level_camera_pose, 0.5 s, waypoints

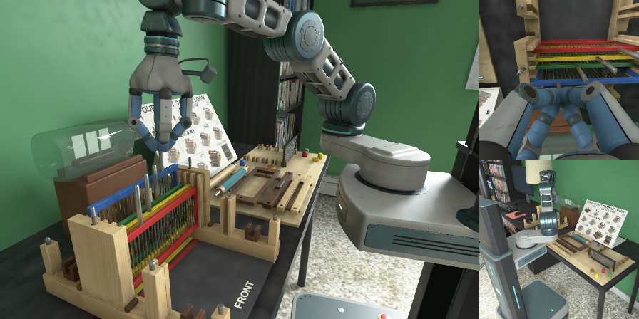R -147 149 510, -6 100 -5, -93 -7 -36, 1, tips 0 -7 156, 9 0 156, 0 13 157, -9 0 156. Base. Camera 388, 1 33 94, 100 -2 0
R463537378494600495407493464001t500500500i500500500m500500500r500500500 B500500500

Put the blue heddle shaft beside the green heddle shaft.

R463548378494600495407492464000t500524484i456505456m500451446r544505459
